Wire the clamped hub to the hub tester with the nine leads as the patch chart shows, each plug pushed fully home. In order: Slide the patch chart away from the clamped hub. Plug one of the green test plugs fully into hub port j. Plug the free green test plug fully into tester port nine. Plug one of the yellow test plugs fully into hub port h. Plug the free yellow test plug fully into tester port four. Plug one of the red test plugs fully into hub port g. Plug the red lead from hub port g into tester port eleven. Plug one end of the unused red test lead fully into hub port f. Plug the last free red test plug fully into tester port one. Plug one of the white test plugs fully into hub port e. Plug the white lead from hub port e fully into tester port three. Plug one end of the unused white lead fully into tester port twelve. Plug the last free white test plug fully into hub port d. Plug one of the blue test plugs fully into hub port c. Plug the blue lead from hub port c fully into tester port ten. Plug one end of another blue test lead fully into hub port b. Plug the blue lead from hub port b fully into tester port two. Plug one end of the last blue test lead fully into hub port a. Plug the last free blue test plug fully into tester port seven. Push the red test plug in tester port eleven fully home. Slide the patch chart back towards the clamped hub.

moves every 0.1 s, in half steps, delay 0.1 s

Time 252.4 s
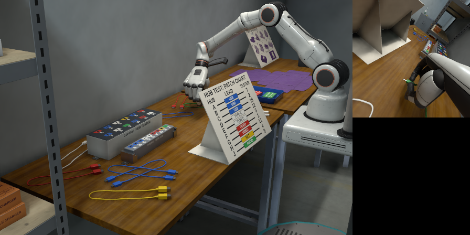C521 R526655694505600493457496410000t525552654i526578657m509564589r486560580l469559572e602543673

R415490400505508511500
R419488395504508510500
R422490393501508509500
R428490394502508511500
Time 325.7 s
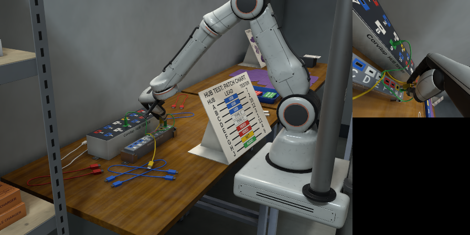C521 R482644630531581550431482570002t514546676i524574677m509564589r486561579l469559573e554521546

R503500498513502501500
R502504496517502500500
R501508494517502500500
R501512494514500500500
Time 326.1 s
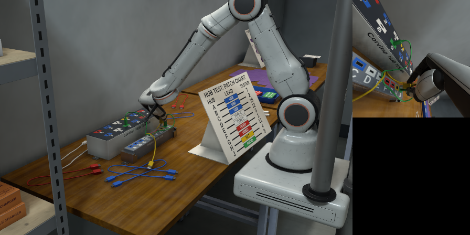C521 R482644630531576557432476569002t515546676i524574677m509564589r486561579l469559573e550523546

R502514499507500500500
R502514499
R503510501
R504510499
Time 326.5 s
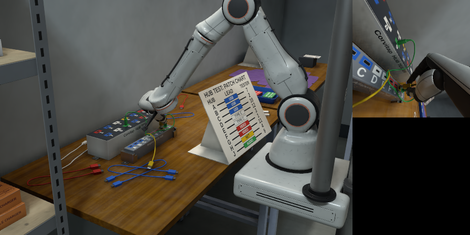C521 R482646630531573561432472568002t515546676i524574677m509564589r486561579l469559573e547525546

hold
hold
R506502501
R504498499
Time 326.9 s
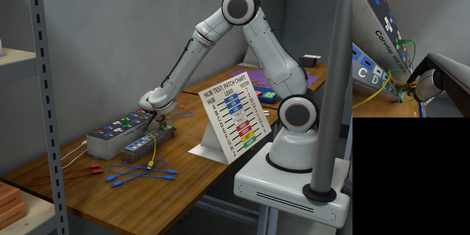C521 R482646630531573561432472568001t514547676i524574678m509564589r486561579l469559573e547525546

R505498497
R504498492
R503500493
R502502496
